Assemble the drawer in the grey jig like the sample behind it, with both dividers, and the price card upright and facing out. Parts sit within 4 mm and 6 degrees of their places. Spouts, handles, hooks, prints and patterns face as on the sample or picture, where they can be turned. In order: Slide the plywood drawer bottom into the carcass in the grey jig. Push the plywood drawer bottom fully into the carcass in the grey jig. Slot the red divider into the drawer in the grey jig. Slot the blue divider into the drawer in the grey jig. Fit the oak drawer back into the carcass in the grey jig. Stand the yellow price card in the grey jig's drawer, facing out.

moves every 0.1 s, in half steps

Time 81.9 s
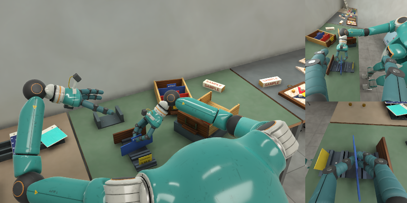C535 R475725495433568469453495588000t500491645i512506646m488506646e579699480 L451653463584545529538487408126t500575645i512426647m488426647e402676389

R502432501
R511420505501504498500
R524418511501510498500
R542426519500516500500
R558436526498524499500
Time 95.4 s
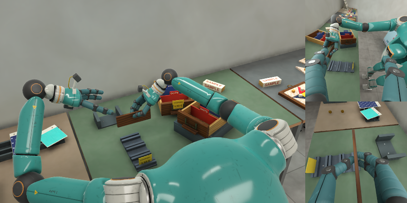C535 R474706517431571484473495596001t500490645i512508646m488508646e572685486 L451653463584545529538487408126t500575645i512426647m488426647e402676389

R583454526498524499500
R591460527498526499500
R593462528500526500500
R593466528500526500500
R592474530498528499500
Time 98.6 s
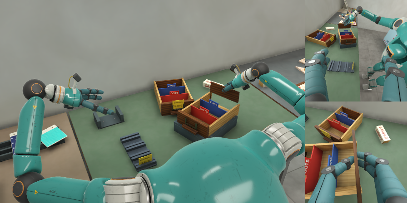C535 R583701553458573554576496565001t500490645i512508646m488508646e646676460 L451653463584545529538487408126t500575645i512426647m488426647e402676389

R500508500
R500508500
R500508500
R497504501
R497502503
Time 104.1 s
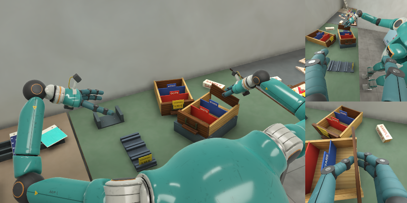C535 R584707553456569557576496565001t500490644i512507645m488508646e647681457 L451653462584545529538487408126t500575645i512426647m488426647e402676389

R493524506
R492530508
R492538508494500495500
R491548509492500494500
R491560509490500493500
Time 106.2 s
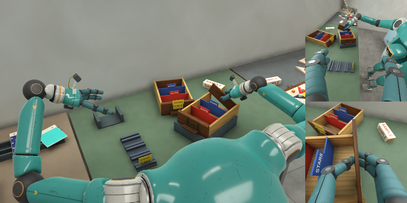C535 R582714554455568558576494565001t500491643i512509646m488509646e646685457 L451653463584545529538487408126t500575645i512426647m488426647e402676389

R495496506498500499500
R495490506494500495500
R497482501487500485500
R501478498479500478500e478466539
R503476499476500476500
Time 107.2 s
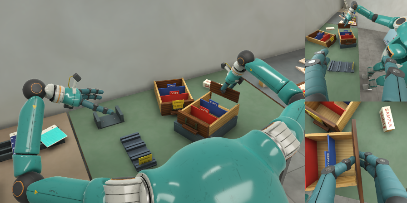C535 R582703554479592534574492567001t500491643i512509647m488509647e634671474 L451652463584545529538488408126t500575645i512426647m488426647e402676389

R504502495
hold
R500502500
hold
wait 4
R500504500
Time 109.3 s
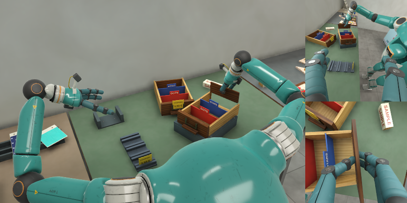C535 R582704554485592535575488565001t500491643i512509647m488509647e633670475 L451653463584545529538487408126t500575645i512426647m488426647e402676389

R500502500498502499500
R500504500
R497504501
R498506499
R499504502
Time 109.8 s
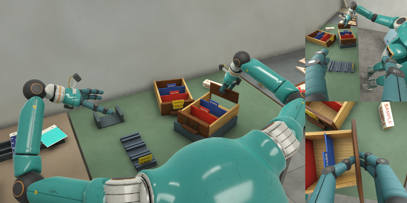C535 R582705554485593534576488564001t500492643i512509647m488509647e632670475 L451653463584545529538487408126t500575645i512426647m488426647e402676389

R499504502
hold
R500504500504500502500
R501506498
R501504498503500503500
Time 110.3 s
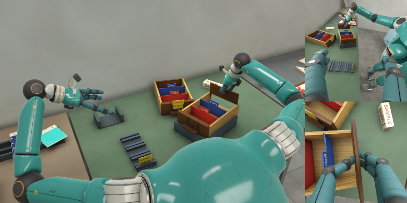C535 R582706554484592536576488564001t500492643i512509647m488509647e633671474 L451653463584545529538487408126t500575645i512426647m488426647e402676389

R501504498
R500506500
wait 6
R500500500
hold
hold
hold
R500502500
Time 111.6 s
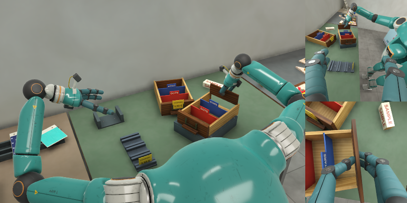C535 R582707554484592537576488564001t500492643i512509647m488510647e634671474 L451653463584545529538487408126t500575645i512426647m488426647e402676389

R500506500
R500510500
R500512500
R500512500
R500510500
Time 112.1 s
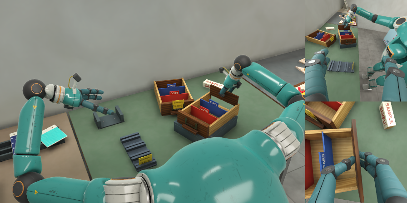C535 R582709554484592537576488564001t500492643i512509647m488510647e634672473 L451653463584545529538487408126t500575645i512426647m488426647e402676389

R500508500
hold
hold
hold
hold
R499506502
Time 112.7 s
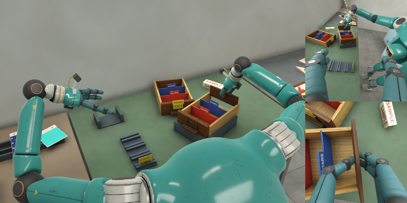C535 R582710554484592537576488564001t500492643i512509647m488510647e634673473 L451653463584545529538487408126t500575645i512426647m488426647e402676389

R500512500
R500522500
R500528500
R500530500
R500530500
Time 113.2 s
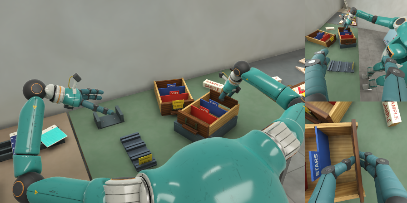C535 R582716554484592537576488564001t500492643i512509647m488510647e634675473 L451653463584545529538487408126t500575645i512426647m488426647e402676389

R500526500
R500522500
R500518500
R500516500
R500512500
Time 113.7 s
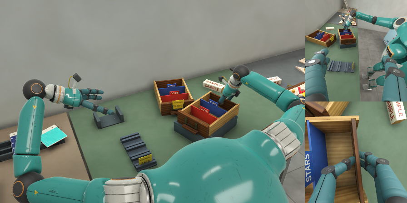C535 R582721554484591537576488564001t500492643i512509647m488510647e634677472 L451653463584545529538487408126t500575645i512426647m488426647e402676389

R500512500t500523487m500476487
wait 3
R499506502500500500500t500518491i500482491m500482491
R499502502t500506498i500494498m500493498
R500500500t500499500i500501500m500501500
R499498502t500498500i500502500m500502500
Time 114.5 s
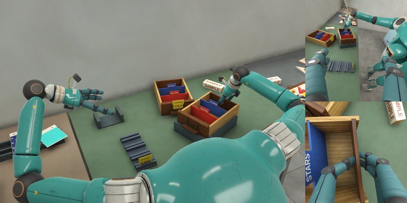C535 R582721554484591537576487564003t500491643i512511647m488511647e634677472 L451653463584545529538487408126t500575645i512426647m488426647e402676389

R499490502t500497500i500503500m500503500
R500476500t500496500i500504500m500504500
R500452500t500490501i500509499m500509499e498486505
R497436497t500492501
R483432488499494497500i500505500m500505500
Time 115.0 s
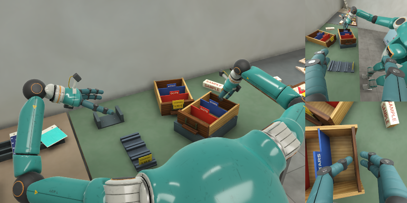C535 R582711553483591537576488564021t500481644i512519646m488519646e634674473 L451653463584545529538488408126t500575645i512426647m488426647e402676389

R470440478498488495500t500497501m500502500
R451460463498482495500
R435478449498476495500
R427490443496470494500
R419494440494468493500
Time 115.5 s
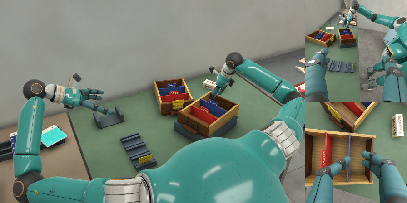C535 R567701543481593532562485577025t500479645i512521647m488521646e631670476 L451653463584545529538487408126t500575645i512426647m488426647e402676389

R416498438494468493500
R418498439497470492500e457512522
R418498437497470492500e452514525
R420496438496468494500e447510525
R420498438494468493500
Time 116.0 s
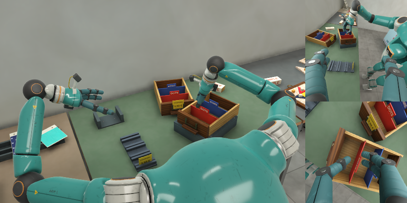C535 R544701525480595523535485592025t500478645i512521647m488521646e619672483 L451653463584545529538487408126t500575645i512426647m488426647e402676389

R418496439497468492500
R418502439497468492500e441484524
R418504439494470493500e439482523
R419506440494470493500e432492520
R420514438494470493500e431488517
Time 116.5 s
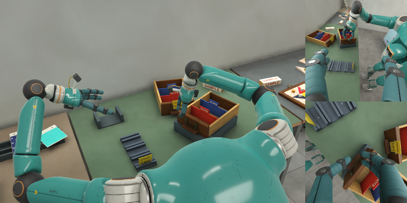C535 R522701508482597514505487599025t500478645i512521647m488521646e601670489 L451653463584545529538487408126t500575645i512426647m488426647e402676389

R419514440496470494500e428486514
R421516441496470494500
R419518440496468494500
R419518440496470494500
R428526446496474494500
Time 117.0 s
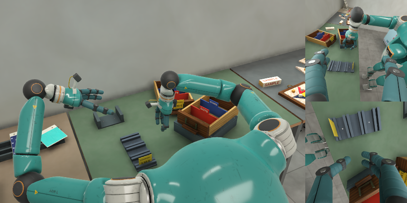C535 R499706492485599505476491597025t500478645i512521647m488521646e579669491 L451653463584545529538487408126t500575645i512426647m488426647e402676389

R438534453498476495500
R454540466499482497500
R470544480498490499500
R487540490498494499500
R497528497
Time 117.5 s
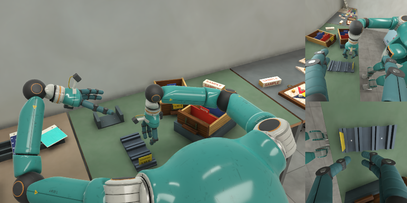C535 R488716483488599502462494592025t500478645i512521647m488521646e568673488 L451653463584545529538487408126t500575645i512426647m488426647e402676389

R500514500
hold
hold
R499502493t500503500i500496500m500496500
R495504482t500506498i500494498m500495498
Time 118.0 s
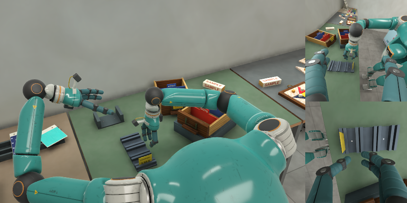C535 R488719482488599502462494592022t500480645i512519647m488519646e568674488 L451653463584545529538487408126t500575645i512426647m488426647e402676389

R489506466t500502500i500497500m500497500
R484506458500498500500t500507498i500494498m500495499
R483510455t500515494i500488496m500489496
R484518458500498500500t500502500i500498500m500499500
R489530471t500494503i500505502m500504502
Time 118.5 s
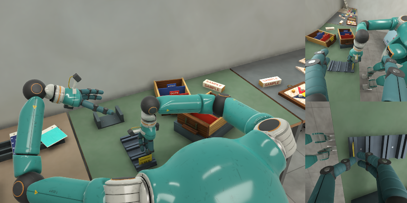C535 R484722471488599501460494592005t500489642i512511645m488512645e563677486 L451653463584545529538487408126t500575645i512426647m488426647e402676389

R494536484e496528489
R498532495t500495502
R501524498
R502512501
hold
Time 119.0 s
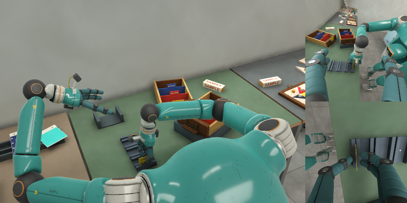C535 R484728470488599501460494592017t500483645i512516646m488516647e562681485 L451653463584545529538487408126t500575645i512426647m488426647e402676389

R499500502
hold
Rt500504500i500496500m500496500
Rt500505500m500495500
Rt500505500i500495500m500495500
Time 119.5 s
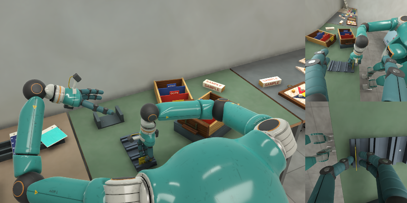C535 R483728470488599501460494592010t500486645i512513646m488513647e562681485 L451653463584545529538487408126t500575645i512426647m488426647e402676389

Rt500505500i500495500m500495500
Rt500505500i500495500m500495500
Rt500505500i500495500m500495500
Rt500505500i500495500m500495500
Rt500501500i500499500m500499500
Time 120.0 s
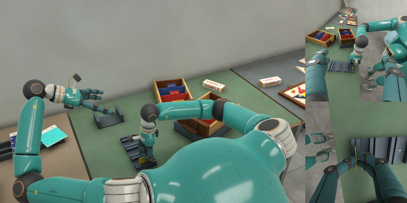C535 R483728470488599501460494592000t500492646i512508647m488507647e562681485 L451653463584545529538487408126t500575645i512426647m488426647e402676389

Rt500504497i500498498m500497498
Rt500505497i500497498m500496498
Rt500506497i500495498m500495498
R500498500
R500490500i500496499
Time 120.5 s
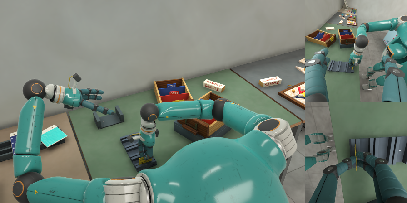C535 R483728470488599501460494592000t500492645i512507646m488507647e562681485 L451653463584545529538487408126t500575645i512426647m488426647e402676389

R500476500
R500454500
R502434501
R507422503502504501500e498446514
R514420508502508501500e507434518
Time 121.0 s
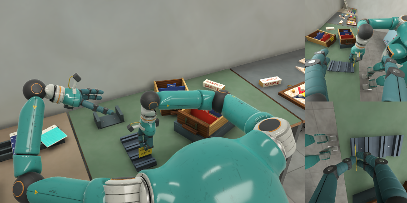C535 R484712471488599502462493592000t500492645i512507646m488507647e562673487 L451653463584545529538487408126t500575645i512426647m488426647e402676389

R525428518500516500500e522438519
R536438527499524502500e538440517
R546450534500530504500e552452516
R552458536501532503500
R554468537501534503500
